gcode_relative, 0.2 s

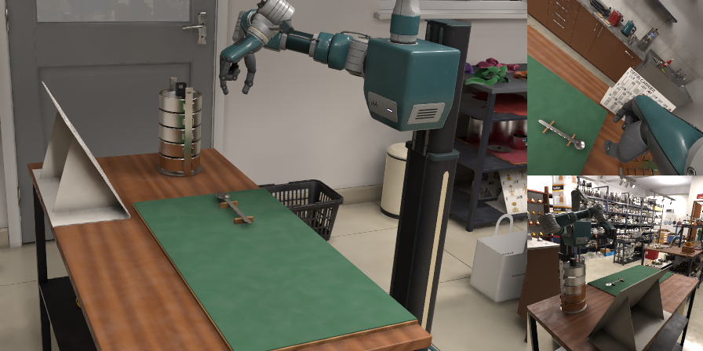R 499 -70 323, 3 1 -100, 100 0 3, 22, tips 14 21 124, 15 73 125, 7 43 74, -10 41 66, -21 39 60. Base. Camera 1195 1547 737, -41 -84 -34, -91 42 5

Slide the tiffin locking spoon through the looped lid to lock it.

G91 G1 X0.0 Y0.0 Z0.0 A0.0 B0.0 C0.0 S37.4
M100 (thumb) 0.9 -11.8 2.0
M100 (index) 1.0 14.1 2.0
M100 (middle) -1.0 1.8 18.6
M100 (base) -0.2 -0.3 0.0
